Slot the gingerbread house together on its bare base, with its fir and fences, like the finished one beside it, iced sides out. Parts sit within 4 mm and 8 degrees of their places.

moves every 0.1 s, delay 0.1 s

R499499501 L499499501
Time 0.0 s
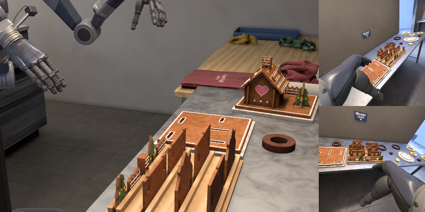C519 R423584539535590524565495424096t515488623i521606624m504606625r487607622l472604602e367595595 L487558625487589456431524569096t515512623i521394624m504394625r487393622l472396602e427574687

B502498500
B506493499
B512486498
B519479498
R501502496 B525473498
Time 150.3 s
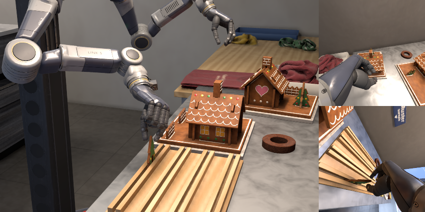C519 R492617514481585450581485444009t515530625i515565625m506543574r490540566l478539560e409566521 L561579658492587451401501517012t515467624i521440625m504439625r488439621l473437609e481584707

Rt501507498i501493498m500500499r500500498l501500498
Rt501511496i502490497m500500497r500500497l501500497
Rt499504501i502497500
Rt499507500i502493498
Rt499506500
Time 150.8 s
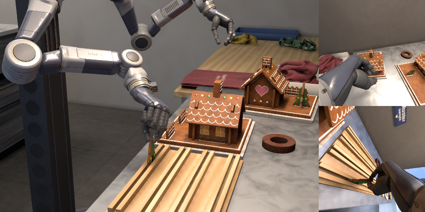C519 R492618514482585450581485444000t516538623i517558623m506544571r490540563l479539557e409566521 L561579659492587451401501517012t515467624i521440625m504439625r488439621l473437609e481584707

Rt500511497
Rt501511497i502493498
hold
Rt501509497i501492497
hold
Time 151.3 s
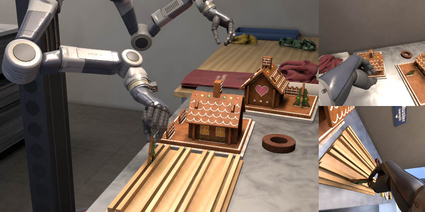C519 R492618514482585450581485444000t515541624i520558624m506543571r490540563l479539556e409566521 L561579659492587451401501517012t515467624i521440625m504439625r488439621l473437609e481584707

hold
hold
R499495501
R499490501
R499485500
R499482500
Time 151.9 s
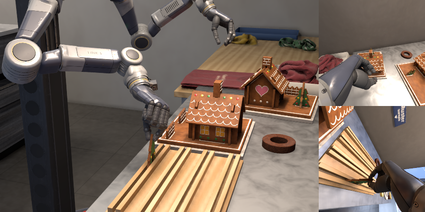C519 R492616514482585450581485444000t515541624i520558624m506543571r490540563l479539556e409566521 L561579658492587451401501517012t515467624i521440625m504439625r488439621l473437609e481584707

R499484500e502494495
R499488500e503495496
R499493500e502498498
Re501499500
hold
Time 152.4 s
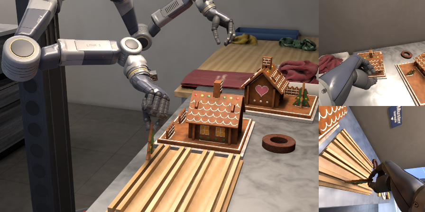C519 R492609514482585450581485444000t514541624i520558624m506543571r490540563l479539556e409564519 L561579659492587451401501517012t515467624i521440625m504439625r488439621l473437609e481584707

R499500501
hold
hold
R499488501
R500475501499499499500
